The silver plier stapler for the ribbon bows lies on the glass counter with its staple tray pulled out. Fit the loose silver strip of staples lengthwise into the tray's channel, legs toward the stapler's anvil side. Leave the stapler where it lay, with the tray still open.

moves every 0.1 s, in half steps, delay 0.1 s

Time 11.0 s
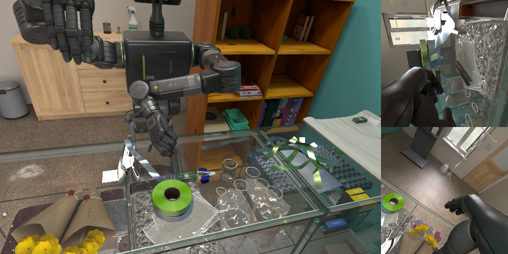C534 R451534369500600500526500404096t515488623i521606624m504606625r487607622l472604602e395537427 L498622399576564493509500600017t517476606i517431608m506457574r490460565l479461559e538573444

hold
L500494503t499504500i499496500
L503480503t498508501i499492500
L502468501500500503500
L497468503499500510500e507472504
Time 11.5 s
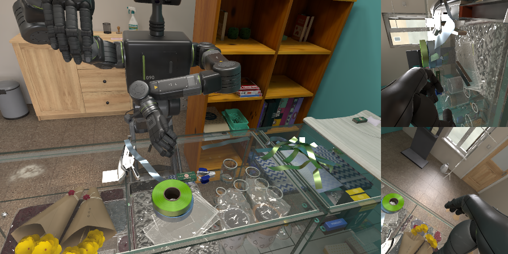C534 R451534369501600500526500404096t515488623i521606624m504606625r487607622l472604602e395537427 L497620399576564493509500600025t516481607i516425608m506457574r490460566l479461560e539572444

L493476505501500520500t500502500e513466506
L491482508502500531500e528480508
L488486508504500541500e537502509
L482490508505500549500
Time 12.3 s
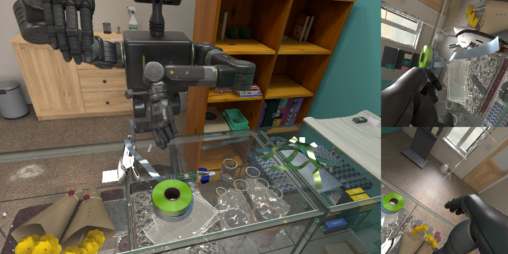C534 R451534369500600500526500404096t515488623i521606624m504606625r487607622l472604602e395537427 L489616401533594497509500600029t516484607i516423608m506457574r490460566l479461560e554575448

L478500510506500561500
L478502510504500559500
L479502509505500555500
L482504508503500548500
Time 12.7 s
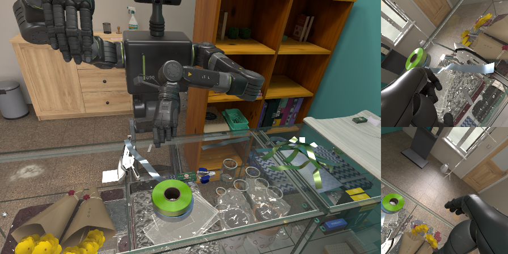C534 R451534369501600500526500404096t515488623i521606624m504606625r487607622l472604602e395537427 L483617402493600500509500600029t516484607i516423608m506457574r490460566l479461560e563586453

L486506507503500539500
L489510506502500528500
L493514505501500520500
L496518505501500511500
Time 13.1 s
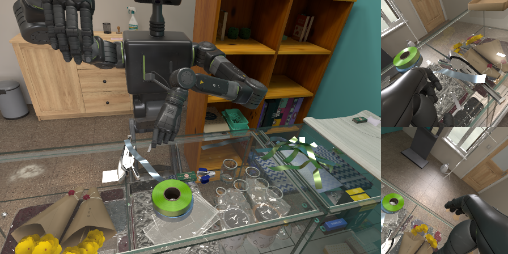C534 R451534369500600500526500404096t515488623i521606624m504606625r487607622l472604602e395537427 L479618403469595503509500600029t516484607i516423608m506457574r490460566l479461560e568595457

L500518503
L502510501
hold
hold
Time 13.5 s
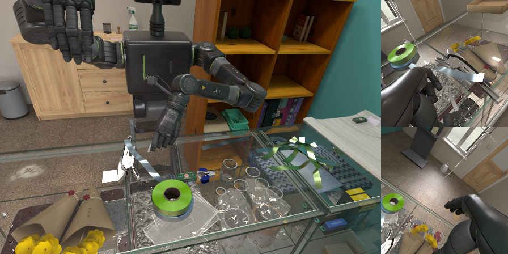C534 R451534369500600500526500404096t515488623i521606624m504606625r487607622l472604602e395537427 L479621403466594503509500600029t516484607i516423608m506457574r490460566l479461560e568597458

L493504499
L487510497
L483516496500498500500
L484516497
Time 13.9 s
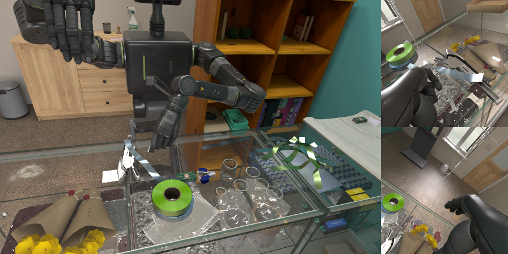C534 R451534369500600500526500404096t515488623i521606624m504606625r487607622l472604602e395537427 L477623403466594503508500600029t516484607i516423608m506457574r490460566l479461560e566598457

L490516499
L497514500
L502512501
L502508504
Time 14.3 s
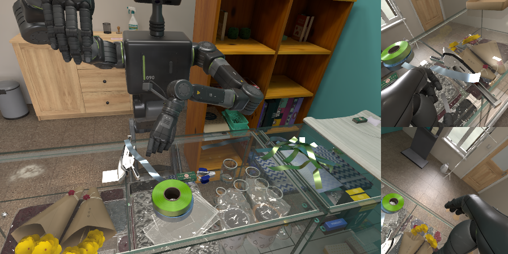C534 R451534369501600500526500404096t515488623i521606624m504606625r487607622l472604602e395537427 L475626402466594503508500600029t516484607i516423608m506457574r490460566l479461560e565600457

L502506504
hold
Lt500498500i500503500
Lt501494500i501505500
Li501505500
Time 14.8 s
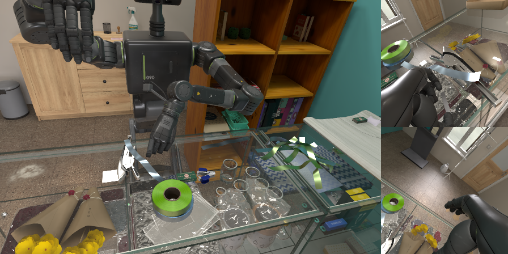C534 R451534369500600500526500404096t515488623i521606624m504606625r487607622l472604602e395537427 L475626402466594503508500600027t516483607i516424608m506457574r490460566l479461560e565600457

Li501505500
hold
Lt499501500i500501500
Lt499499499i500503499m500500497r500500497l500499498
Ll501500497
Lt499496499i500504499m500500497r500500497l501500497
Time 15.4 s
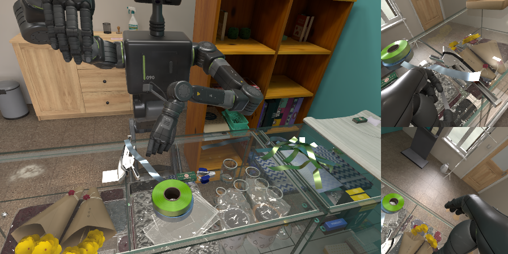C534 R451534369500600500526500404096t515488623i521606624m504606625r487607622l472604602e395537427 L475627402466594502508500600022t517479606i517429607m506457573r490460565l478461558e565600457

Lm500500497r500500497l501499498
Lm500500497r500500497l500500498
Li501505499m500500497r500500497l500500498
Lm500500497r500500497l500500498
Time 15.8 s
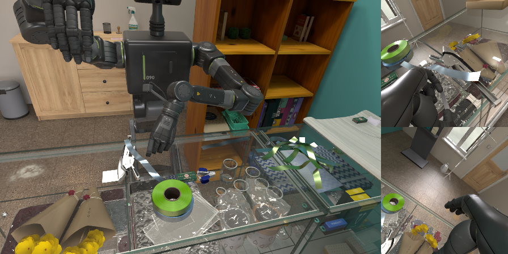C534 R451534369500600500526500404096t515488623i521606624m504606625r487607622l472604602e395537427 L475627402466594502508500600021t517479606i517428608m506457569r490460561l479460555e565600457

hold
L502498501m500499498r500499498l500499498
L502488501
L504480501500500494500
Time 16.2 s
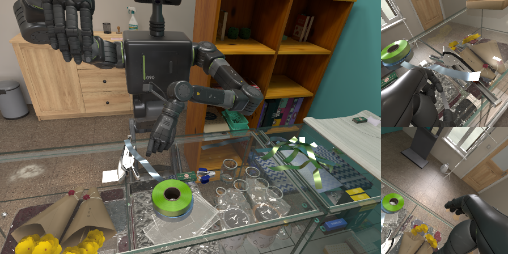C534 R451534369500600500526500404096t515488623i521606624m504606625r487607622l472604602e395537427 L475626402466594503508500600021t517479606i517428608m506456566r490459558l479460553e565600457

L509478502497500485500t500498500i500504499r499499500
L511480502497500473500i500503499m500500501r499499501l500500501
L513482501496500465500l500500502
L517484499497500455500t500498499m500500502r500500502
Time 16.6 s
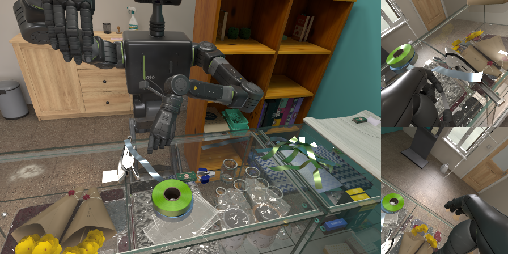C534 R451534369500600500526500404096t515488623i521606624m504606625r487607622l472604602e395537427 L478623402481598501508500600022t517479607i517429608m506456566r490458559l478459553e562593453

L520486499498500448500
L523488498496500444500
L524490500496500441500
L524492500494500439500e447442478
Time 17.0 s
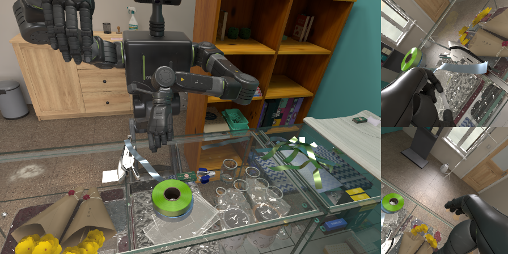C534 R451534369500600500526500404096t515488623i521606624m504606625r487607622l472604602e395537427 L484621401518598499508500600022t517479607i517429608m506456568r490459560l478459554e553582448

L524494500494502439500
L523496498494502442500
L523500498496500444500e442462487
L521502500495500448500e447462491
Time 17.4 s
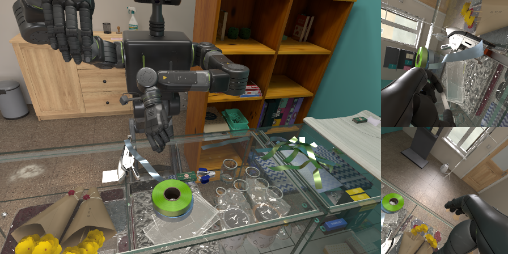C534 R451534369500600500526500404096t515488623i521606624m504606625r487607622l472604602e395537427 L489620400555584496508500600022t517479607i517429608m506456568r490459560l478459554e542573445

L518504500495500454500e456478493
L513506501498500466500e466504494
L510510501497500476500e476518495
L507512501497500485500e487522497
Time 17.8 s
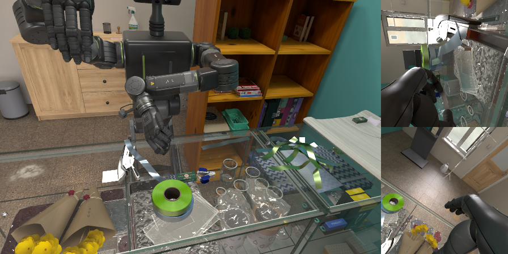C534 R451534369501600500526500404096t515488623i521606624m504606625r487607622l472604602e396537427 L493621399574567494508500600022t517479607i517429608m506456568r490459560l478459554e535572443

L506514502e494526498
L503510503e498522499
hold
hold
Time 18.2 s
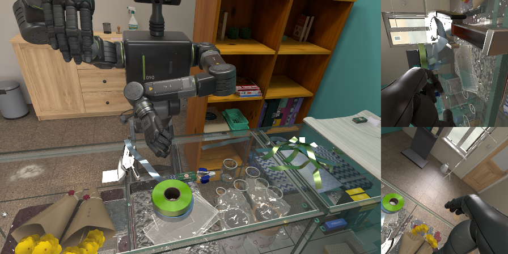C534 R451534369500600500526500404096t515488623i521606624m504606625r487607622l472604602e396537427 L493623399576564493508500600022t517479607i517429608m506456568r490459560l478459554e534576443

hold
L500502503
L500508503e503520500
L502510504e503528500
L503510503e504526501
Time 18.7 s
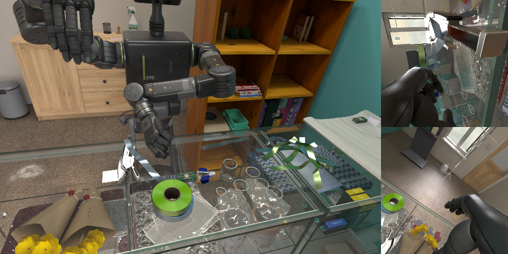C534 R451535369501600500526500404096t515488623i521606624m504606625r487607622l472604602e396537427 L493625400576564493508500600022t517479607i517429608m506456568r490459560l478459554e535579443

Le502514501
Lt500499499i500502499
Lt501500500i500501500
Lt501501500i500499500
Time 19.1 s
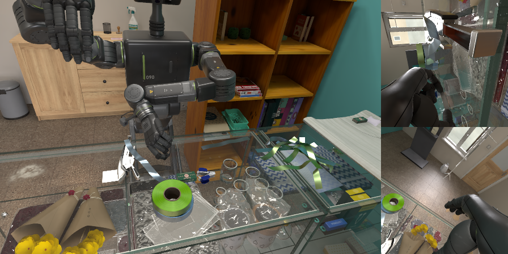C534 R451534369500600500526500404096t515488623i521606624m504606625r487607622l472604602e395536427 L493625399576564493508500600022t516479606i517428608m506456568r490459560l478459554e535580443

Lt501502500
Lt501503501i500498500
Lt499503501i499497500
Lt498506502i499493500m500500501r500500501l500500501
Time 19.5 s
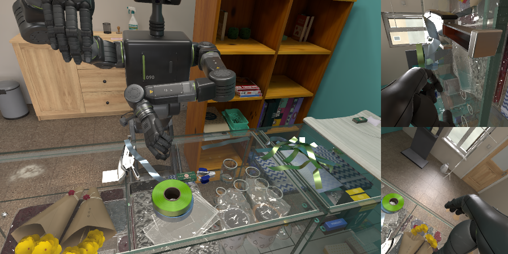C534 R451534369501600500526500404096t515488623i521606624m504606625r487607622l472604602e395537427 L493625399576564493508500600024t516481606i516426608m506456568r490459560l478459554e535581443

Lt498506502i499495500m500500504r500501503l501501502
Lt499505502m500501505r500502503l501502503
Lt500503501r500501503l501501503
Lt501502500m500500503r500500502
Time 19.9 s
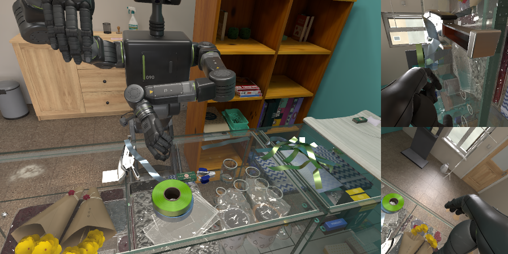C534 R451534369501600500526500404096t515488623i521606624m504606625r487607622l472604602e395536427 L493625399576564493508500600033t513487608i516421608m506457573r490460564l479461558e535581443

Lt503501500r500500502l500500502
Lr500500502
Lt504500500
hold
Lt504499500
L500494503t504499500
L502484501499502502500
